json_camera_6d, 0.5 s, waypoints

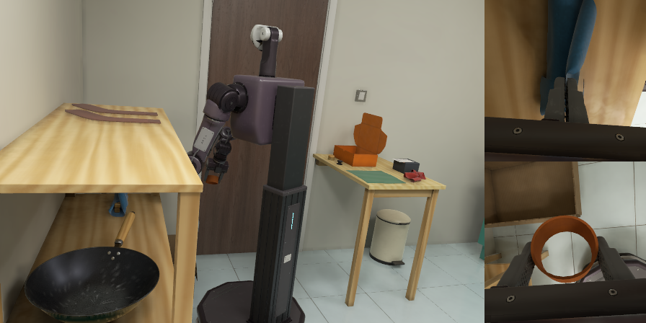R -162 98 2087, -32 80 50, 94 18 31, 66. L -537 91 1666, 5 95 30, 97 -11 20, 2. Base. Camera 1409, 9 -96 -25
{"right": {"position": [-0.162, 0.098, 2.087], "rotation": [-0.157, -0.566, 0.809, 0.935, 0.178, 0.306], "gripper": 0.066}, "left": {"position": [-0.537, 0.091, 1.666], "rotation": [-0.227, -0.280, 0.933, 0.973, -0.111, 0.203], "gripper": 0.002}, "base": [0.000, 0.000, 0.000]}

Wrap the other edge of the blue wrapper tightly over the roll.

{"right": {"position": [-0.161, 0.098, 2.087], "rotation": [-0.157, -0.566, 0.809, 0.935, 0.179, 0.306], "gripper": 0.064}, "left": {"position": [-0.583, 0.142, 1.669], "rotation": [-0.227, -0.282, 0.932, 0.971, -0.144, 0.193], "gripper": 0.000}, "base": [0.000, 0.000, 0.000]}
